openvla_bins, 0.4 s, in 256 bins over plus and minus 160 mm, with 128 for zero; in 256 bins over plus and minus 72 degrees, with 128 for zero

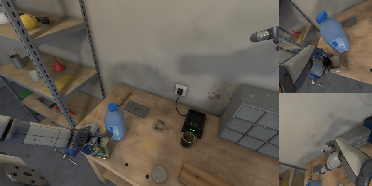R 249 -109 256, -52 -8 85, 83 -25 49, 96, tips 15 -12 123, 21 106 124, 4 106 125, -13 107 122, -28 104 102. L -207 227 660, 0 74 67, 15 66 -74, 26, tips 16 -26 124, 24 -68 125, 6 -66 125, -10 -43 56, -22 -42 51. Camera 762, 0 -74 -67

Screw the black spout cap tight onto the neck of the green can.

128 128 128 128 128 128 255 128 128 128 128 128 128 128 128 128 128 128 128 128 128 128 127 126 127 128 127 128 30 127 128 129 128 128 128 128 128 128 128 128 128 128 128 128
